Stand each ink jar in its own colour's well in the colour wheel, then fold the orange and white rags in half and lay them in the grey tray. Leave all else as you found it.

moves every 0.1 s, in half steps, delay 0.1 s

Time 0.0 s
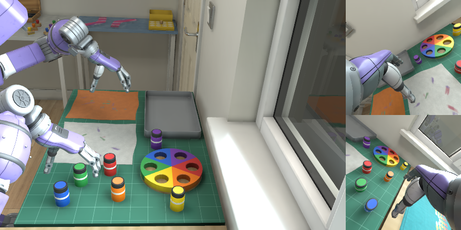C530 R444637420500600500599500514096t515488623i521606624m504606625r487607622e414623349 L454627514500600500401500486096t515512623i521394624m504394625r487393622e389612566

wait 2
Li501500500r500511501
Li502500500m501500500r500542494
Lm502500500r502564467
Li502500500r503552448
Lr503525455
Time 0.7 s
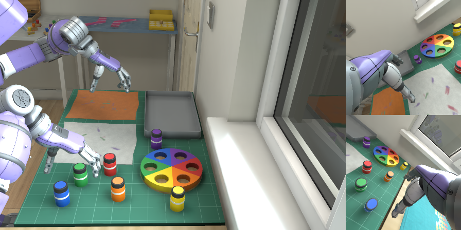C530 R444637420500600500599500514096t515488623i521606624m504606625r487607622e414623349 L454627514500600500401500486096t515512623i523395624m505394625r488436615e389612566

Lr501504475
hold
Lr500499496
hold
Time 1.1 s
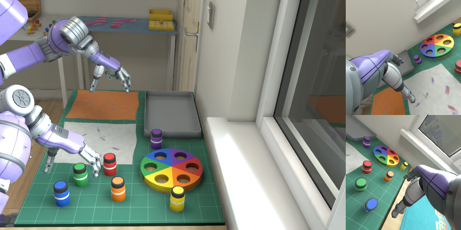C530 R444637420500600500599500514096t515488623i521606624m504606625r487607622e414623349 L454627514500600500401500486096t515512623i524395624m506394625r490460568e389612566

Ri501500500r500489501 Lr500500499
Ri502500500m501500500r500458494
Rm502500500r502436467
Rm502500500r503448447
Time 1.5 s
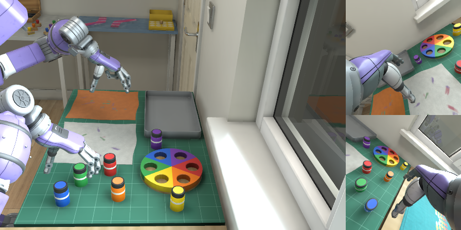C530 R444637420500600500599500514096t515488623i522605624m504606625r487579621e414623349 L454627514500600500401500486096t515512623i524395624m506394625r490460566e389612566

Ri501500500r502476456
Rr501496478
Rr500499493
Ri500498501r500500495 Li500502501
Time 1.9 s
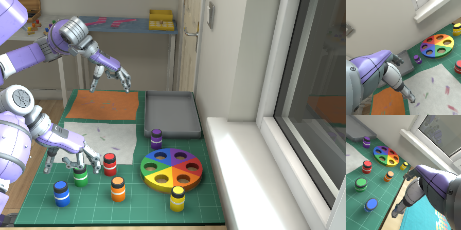C530 R444637420500600500599500514096t515488623i524605624m506606625r490540571e414623349 L454627514500600500401500486096t515512623i524395624m506394625r490460566e389612566

R500502504500498500500t500506501i500491501m500494500 L507504498t500494501i500509501m500506500
R499506513500494500500t500511501i500486501m500488500e503496503 L517510496501502498500t500489501i500514501m500512500
R499510523500490500500t500512501i500488500m500488500e506490507 L529520492500504496500t500488501i500512500m500512500
R498514533500486500500t500513500i500490499m500488500e511494511 L540528490500506496500t500487500i500510499m500512500
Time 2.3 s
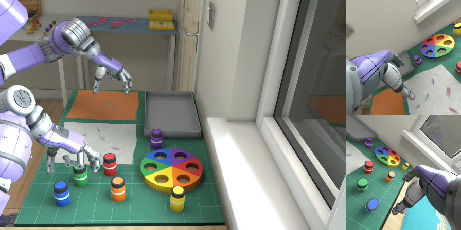C530 R444638421500600500598500517085t515496624i524594626m506598625r490540566e415623349 L456629514501600500401501486085t515504624i524406626m506402625r490460566e389612565

R496518543500482500500t500513500i500489500m500488500 L552532488500508494500t500487500i500511500m500512500
R495524550500478500500t500513500i500488500m500488500 L560538485500510494500t500487500i500512500m500512500
R494526554500476500500t500506500i500494500m500489500 L565542483500510494500t500494500i500506500m500511500
R493528555502476501500t500504500i500496500m500495500 L567544483501510492500t500496500i500504500m500505500
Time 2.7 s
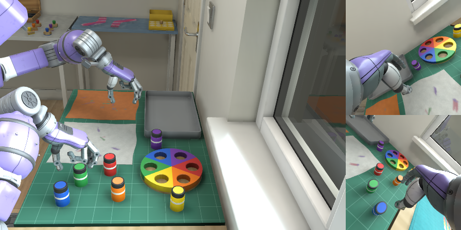C530 R443642431500600499595500531056t515511624i523580625m506583625r490540566e418624353 L468636511504600500400504493056t515489624i524420625m506417625r490460566e393616563

R491528556502476501500t500503500i500498500m500496500 L567544483499510491500t500497500i500502500m500504500
R489528554500476500500t500504500 L565542483499510491500t500496500
R488526553500476500500t500502500 L564542484501510492500t500498500i500502500m500502500
R491524546501478498500t500508499i500495499m500495499r500500498 L559536487501508492500t500492499i500505499m500505499r500499498e521514478
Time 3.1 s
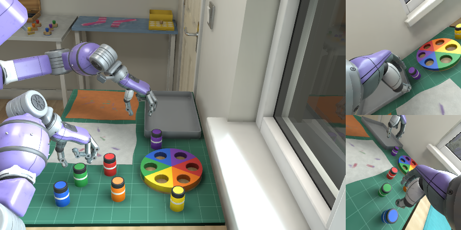C530 R441648443500600499588500548049t515515624i523578625m506578625r490540566e423628360 L482645507510600500400510500048t515485624i524422625m506422625r490460566e399622557

R492520538500482500500t500502500i500499500m500498500r500500499 L552532488498506493500t500499500i500499500m501500500r500499500
R495516530502486501500t500500501i500501500m500501500 L543526489500506494500i500499500r500500501
R495512524502490501500t500497500r500500501 L532520491500506496500r500501501
R497508514500494500500t500498500 L519512495i500499500m500499500
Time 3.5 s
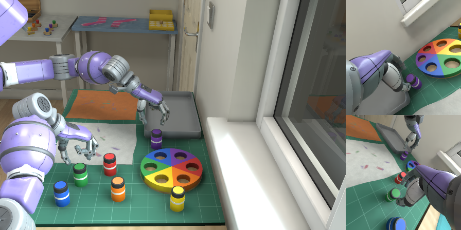C530 R439652451500600500581500558045t515517625i523577625m506577625r490540565e426632366 L493652505514599500401514506045t515483624i524423625m507423625r490460566e404625553

L510506497
L503502499501500498500
hold
hold
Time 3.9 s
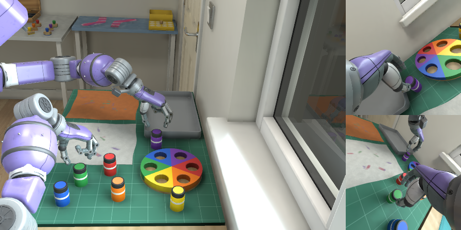C530 R439653452500600500580500560047t515516624i523578625m506578625r490540566e427632367 L495653504515599499401515506047t515484624i524422625m507422625r490460566e405626551

R500516500
R500534500t500502500i500498500m500498500
R500548500t500505500
R500552500t500502500
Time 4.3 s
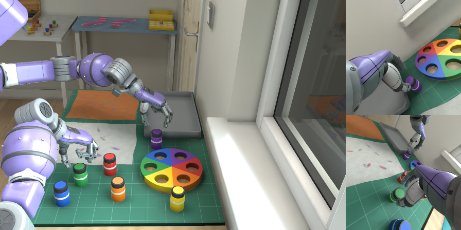C530 R439658452500600500580500560046t515517624i523577625m506577625r490540566e426634366 L495653504515599499401515506047t515484624i524422625m507422625r490460566e405626551

R500544500t500505500i500496500m500495500
R498532499t500504500i500495500
R498518499t500504500m500495500
Rt500504500i500496500m500495500
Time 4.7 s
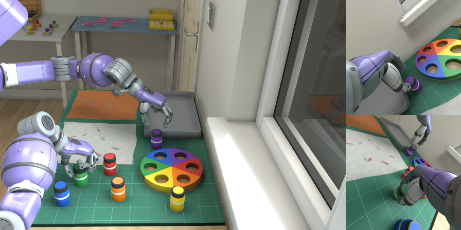C530 R439666452500600500580500560036t515521624i523573625m506573625r490540566e423639365 L495653504515599499401515506047t515484624i524422625m507422625r490460566e405626551

Ri500499500m500499500
Rt501510498i500497499m500496498r500500498
R502500501t501517496i499494499m500494498r500500497
Rt501517496i499493499m500493498
Rt501517496i499491499m500491498r500500497
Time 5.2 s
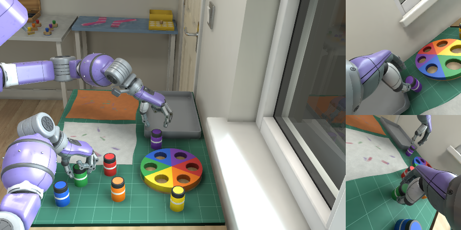C530 R439666452500600500580500560034t515523624i524572625m506572625r490540564e423640365 L495653504515599499401515506047t515484624i524422625m507422625r490460566e405626551

R500498500i499491498r500500497
R510490497
R523478496m500491497r500501497
R552466495500504500500
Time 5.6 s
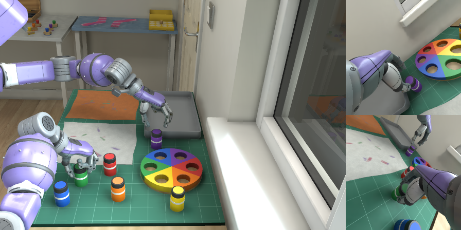C530 R440666452500600500580500560033t515523624i524571625m506571625r490540561e423639364 L495653504515599499401515506047t515484624i524422625m507422625r490460566e405626551

R575460495500506500500
R592460502500506500500r500501497
R596466512501506498500
R597476526501506498500
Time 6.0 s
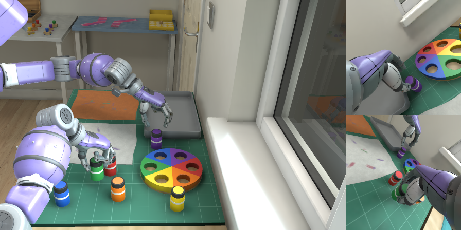C530 R455658451499600500582501557033t515523624i524571625m506571625r490541558e426635366 L495653504515599499401515506047t515484624i524422625m507422625r490460566e405626551

R599486539501506498500r500501499
R592496549501506498500
R590504555501506498500
R580508547501506498500
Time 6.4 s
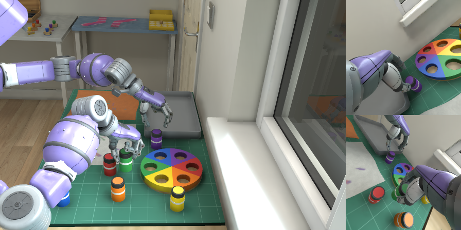C530 R475654459499600500584500554033t515523624i524571625m506571625r490543556e432632378 L495653504515599499401515506047t515484624i524422625m507422625r490460566e405626551

R569510538501506498500
R545508522
R525506512
R511502504
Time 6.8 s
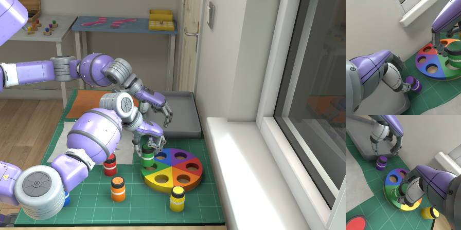C530 R490656467499600500586501551033t515523624i524571625m506571625r490543556e436630390 L495653504515599499401515506047t515484624i524422625m507422625r490460566e405626551

hold
hold
R502508501 L500516500
R502518501 L500534500t500498500i500502500m500502500
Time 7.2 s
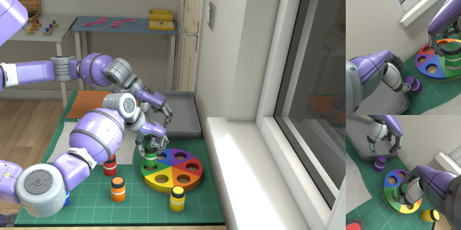C530 R491656467500600500586500550033t515523624i524571625m506571625r490543556e436630391 L495653504515599499401515506047t515484624i524422625m507422625r490460566e405626551

R502526501 L500550500t500495500
R500526500 L500552500t500498500
R500526500 L500546500t500495500i500505500m500505500
R500522500t501513497i499494499m500494498 L500532500t500496500
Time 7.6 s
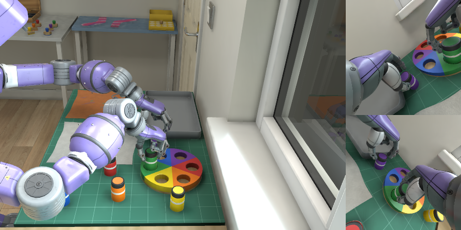C530 R492661467500600500586500550033t515523624i524571625m506571625r490543556e436632391 L495662504515599499401515506042t515481624i524424625m507424625r490460566e404631551

R500514500t500504499i500498499m500498499 L500516500i500504500m500505500
R500506500t500499500i500501500m500501500 Lt500501500i500504500m500502500
R500500500t500499500i500501500m500501500 Lt500497500i500501500
R500494500t500498500i500502500m500502500 Lt501490498i499504499m500504498r500499498
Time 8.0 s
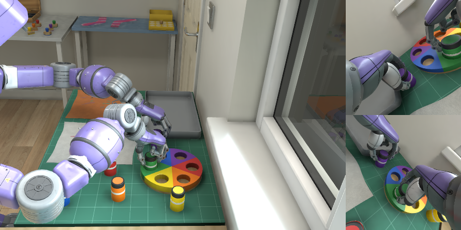C530 R492664467500600501586500550035t515522624i524572625m506572625r490543556e435634391 L495666504515599499401515506036t515479625i524428625m506428625r490460566e403633551

R500480500t500498500i500502500m500502500 L500502500t501482496i499506499m500507498r500500497
R498466499t500494500i500505500m500505500r500499502 Li499507499m499508498r500500497
R494454493501502498500t500495500r500499505 Lt501483496i499509499m499509498r500500497
R487452480501506496500r500499505 L501498498i499509498r500500497
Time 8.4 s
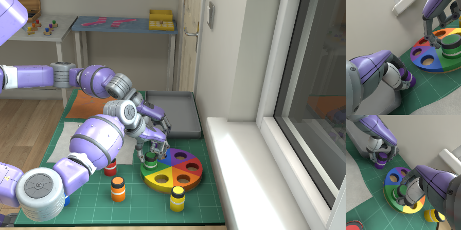C530 R491660467500600500586500550041t515519624i524575625m506575625r490543556e436632391 L495666504515599499401515506034t515477624i524428625m506428625r490460564e403633551

R465464452502508494500t500499500r500499506 L505488498r500500497
R447478427504510491500r500499505 L514472493r500500497e513480490
R436492412504512489500r500499504 L532452478500502500500e531468471
R432504411506512491500 L551446462500504500500r500499497
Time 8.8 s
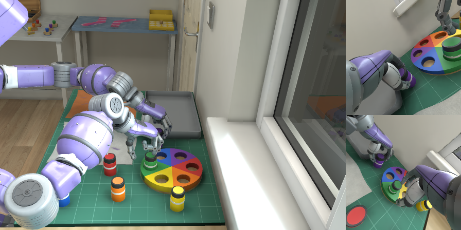C530 R485652458506600502589494545047t515516624i524578625m506578625r490541563e433630380 L496664504515599499401515506033t515477624i524429625m506429625r490460560e405631550

R436508417505512493500r500500501 L563458443
R447506432503510493500r500500501 L566476431501502498500
R464502454502506494500 L559494431501502498500r500499499
R480502475501504498500 L547506441501502498500
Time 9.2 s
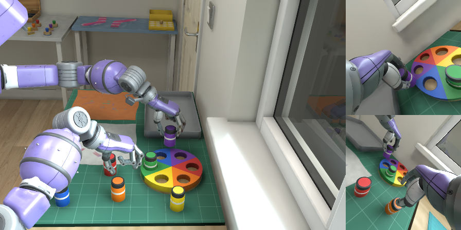C530 R472653441513599505592486537047t515516624i524578625m506578625r490540566e423632360 L508655493514599499401514509033t515477624i524429625m506429625r490459557e415625536

R493502491 L530508462
L517506479r500499499
hold
hold
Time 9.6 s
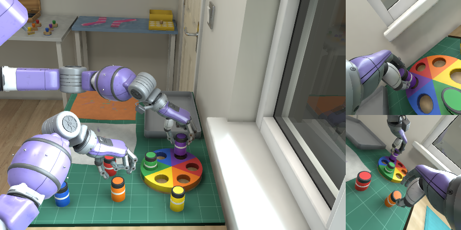C530 R469653438514599505592485536047t515516624i524578625m506578625r490540566e420632357 L516656484515599499402515510033t515477624i524429625m506429625r490458556e420624524

L500500500
L500500500500502500500
hold
hold
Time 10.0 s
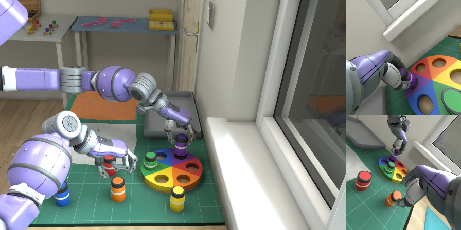C530 R469653438514599505592485536047t515516624i524578625m506578625r490540566e420632357 L516656483515599499402515510033t515477624i524429625m506429625r490457556e420624524

R500516500 L502508501
R500534500t500502500i500498500m500498500 L501518503
R500546500t500505500 L500524500
R500550500t500502500 L500526500
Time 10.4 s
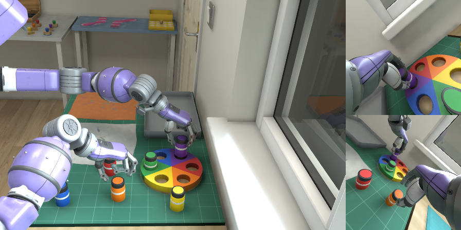C530 R469657438514599505592485536047t515516624i524577625m506578625r490540566e419634357 L516658483515599499402515510033t515477624i524429625m506429625r490457556e420626524

R500542500t500505500i500495500m500495500 L500524500
R500534500t500504500m500495500 L500522500t500487497i499506499m500506498e499504502
R500516500t500504500i500495500m500495500 L500512500t500496499i500502499m500502499
Rt500499500i500495500m500498500 L499504502t500501500i500499500m500499500
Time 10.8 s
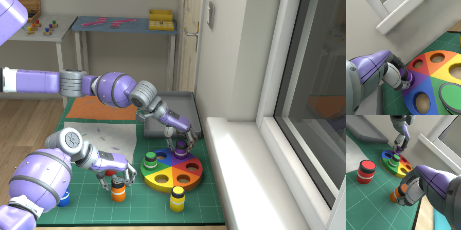C530 R470666438514599505592485536038t515520624i524573625m506573625r490540566e418638356 L516664483515599499402515510033t515477624i523429625m506429625r490457556e420628524

Rt500505499i500498500m500497499r500500499 Lt500501500i500499500m500499500
Rt501512497i499496499m500495498r500500497 L500496500t500501500i500498500m500498500
Rt501516497i499495499m500494498 L500482500t500502500i500498500m500498500
Rt501512498i499496499m500495499r500500497 L498466499t500505500i500495500m500495500r500501502
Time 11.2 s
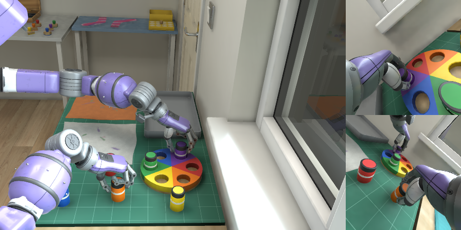C530 R469666438514599505592485536035t515521624i524571625m506571625r490540565e417638356 L516664484515599499402515510037t515480624i524427625m506427625r490457556e420628525

R500500500t501512498i499494499m500494499r500500497 L490458498r500501505
R502498501m500493498 L479458494499502497500r500501505
R508490501r500500497 L448466484498504495500r500501506
R518480503 L420478475498504495500r500501505
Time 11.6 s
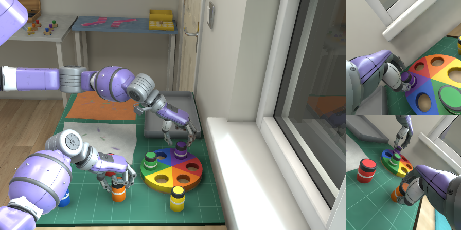C530 R470666438514599505592485536034t515522624i524571625m506571625r490540561e417638356 L514656483516599498402516511046t515484624i524423625m506422625r490458560e419625527

R542468508r500501497 L402488470500506496500m501500500r500501504e469508561
R567462516 L395494467498506493500r500501503e469508557
R584462522t501515497i499493499m500493498r500501498 L390498467498506493500
R589468524t501517496i499492498m500492497r500501498 L392500468498508495500r500500501
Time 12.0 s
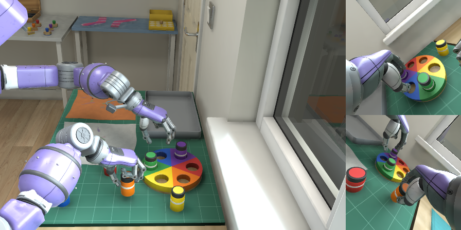C530 R478660440514599505592485536034t515522624i524571625m506571625r490541558e422636360 L494652477521598497403522514047t515484624i524422625m506422625r490460565e413627539

R592476530 L393498466500508496500
R594484535r500501499 L393500466500506496500e483508521
R590494538m500492498r500501499 L404504471498506495500e487504516
R590500540501500498500 L418508474500506496500
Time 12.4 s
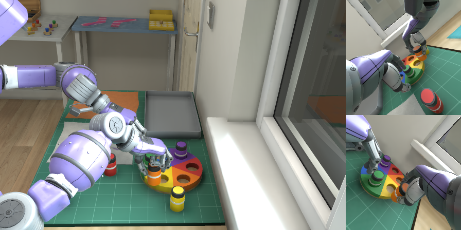C530 R498655446513599505592486536033t515522624i524570625m506571625r490542556e430632373 L472652470526596495406527519047t515484624i524422625m507422625r490460566e408630546

R577506535 L448508484501504498500
R565506526 L470506488
R541506516
R522504509 L496502499
